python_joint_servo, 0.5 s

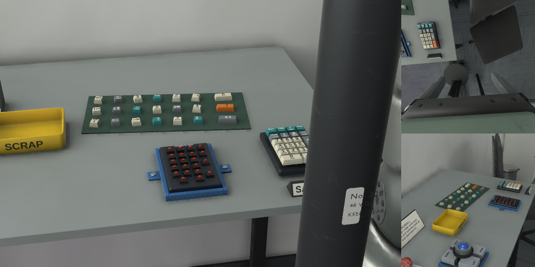R joints 8 9 -28 110 4 63 -37, 398 -231 282, 0 0 -100, 0 -100 0, 110. Torso joints 515. Camera -424 318 647, 84 -15 -51, -18 -98 0
arm.servo_j([0.134, 0.149, -0.482, 1.912, 0.077, 1.098, -0.647])
arm.gripper.move(0.110)
torso.move(0.515)

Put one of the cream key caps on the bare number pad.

arm.servo_j([0.119, 0.153, -0.465, 1.917, 0.078, 1.088, -0.655])
arm.gripper.move(0.105)
